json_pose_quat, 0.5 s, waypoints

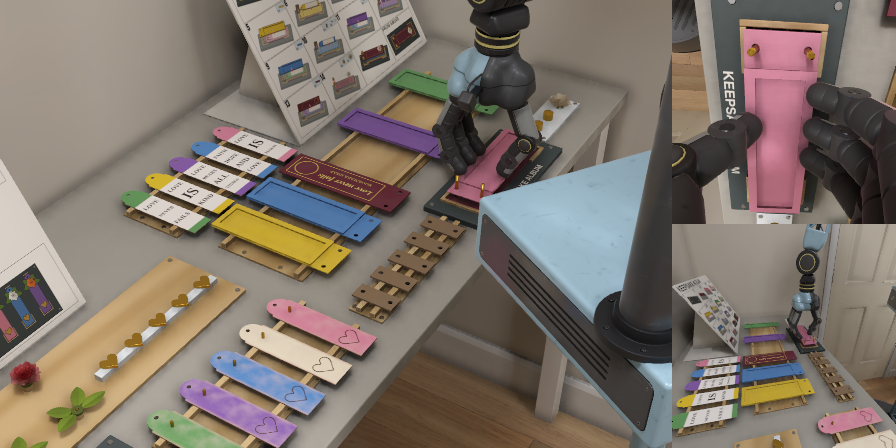R 493 13 48, 0 0 -100, 84 54 -1, 33, tips 0 -30 176, 30 26 178, 0 26 178, -30 26 178. Camera -551 719 853, 73 -33 -60, -41 -91 -1
{"arm": {"position": [0.493, 0.013, 0.048], "rotation": [0.002, -0.479, -0.878, 0.002], "gripper": 0.033, "thumb": [0.000, -0.030, 0.176], "index": [0.030, 0.026, 0.178], "middle": [0.000, 0.026, 0.178], "ring": [-0.030, 0.026, 0.178]}}

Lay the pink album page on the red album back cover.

{"arm": {"position": [0.493, 0.014, 0.038], "rotation": [0.001, -0.478, -0.878, 0.002], "gripper": 0.018, "thumb": [0.000, -0.019, 0.173], "index": [0.030, 0.021, 0.177], "middle": [0.000, 0.022, 0.177], "ring": [-0.030, 0.021, 0.177]}}
